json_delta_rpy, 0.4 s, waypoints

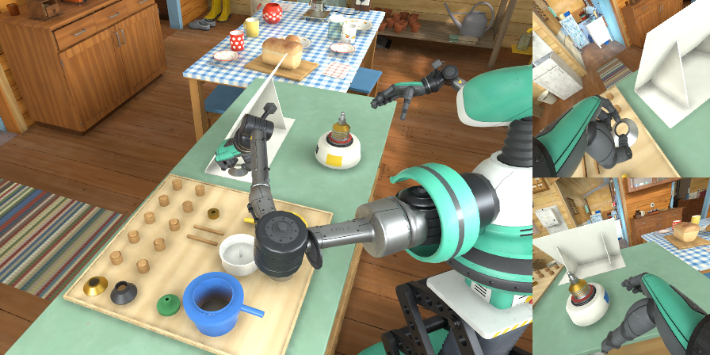R 650 -106 140, -28 71 -65, 92 39 4, 96, tips 15 -12 123, 21 106 124, 4 106 125, -13 107 122, -28 104 102. L 522 467 137, 11 -19 -98, -75 -66 5, 14, tips 17 -27 106, 17 -67 109, 6 -45 62, -10 -43 56, -22 -42 51. Base. Camera -385 715 858, 73 -27 -63, -35 -94 0

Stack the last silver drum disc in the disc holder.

{"right": {"position": {"x": 0.0, "y": 0.1, "z": 0.0}, "thumb": {"thumb_x": -0.1, "thumb_y": 0.1, "thumb_z": 0.0}}, "left": {"position": {"x": 29.9, "y": -98.4, "z": 16.2}, "rotation": {"roll": -1.4, "pitch": -1.6, "yaw": -14.3}, "grip": 0.00, "thumb": {"thumb_x": -0.1, "thumb_y": -7.0, "thumb_z": -3.5}, "index": {"index_x": 1.0, "index_y": 6.5, "index_z": -2.5}, "middle": {"middle_x": 0.0, "middle_y": -0.1, "middle_z": -0.2}, "ring": {"ring_x": -0.1, "ring_y": 0.7, "ring_z": 0.3}, "little": {"little_x": 0.6, "little_y": -0.1, "little_z": 0.8}}, "base": {"forward": 0.0, "left": 0.1, "turn_left": 0.0}}
